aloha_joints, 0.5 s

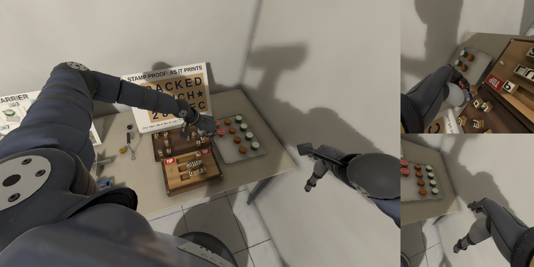R joints 52 45 -59 133 35 -98 69, 458 -146 261, 0 0 -100, 100 0 0, 96, tips 15 -12 123, 21 106 124, 4 106 125, -13 107 122, -28 104 102. L joints 80 55 -117 96 89 -18 -29, 531 233 96, 16 7 -98, -45 89 -1, 4, tips 15 -33 124, 16 -61 125, 6 -43 72, -10 -40 64, -21 -40 58. Torso joints 785. Base. Head 29 52. Camera 116 37 709, 53 30 -79, 49 -87 0
[1.405, 0.963, -2.034, 1.671, 1.555, -0.319, -0.513, 0.04, 0.015, -0.033, 0.124, 0.016, -0.061, 0.125, 0.006, -0.043, 0.072, -0.010, -0.040, 0.064, -0.021, -0.040, 0.058, 0.905, 0.781, -1.024, 2.313, 0.617, -1.705, 1.198, 1.00, 0.015, -0.012, 0.123, 0.021, 0.106, 0.124, 0.004, 0.106, 0.125, -0.013, 0.107, 0.122, -0.028, 0.104, 0.102, 0.785, 0.000, 0.000, 0.000, 0.513, 0.912]

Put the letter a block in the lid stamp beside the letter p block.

[1.205, 1.071, -1.689, 1.648, 2.104, -0.749, -1.522, 0.00, 0.016, -0.044, 0.121, 0.017, -0.051, 0.122, 0.006, -0.043, 0.067, -0.010, -0.040, 0.060, -0.021, -0.040, 0.054, 0.906, 0.781, -1.023, 2.313, 0.619, -1.706, 1.198, 1.00, 0.015, -0.012, 0.123, 0.021, 0.106, 0.124, 0.004, 0.106, 0.125, -0.013, 0.107, 0.122, -0.028, 0.104, 0.102, 0.784, 0.000, 0.000, 0.000, 0.514, 0.912]
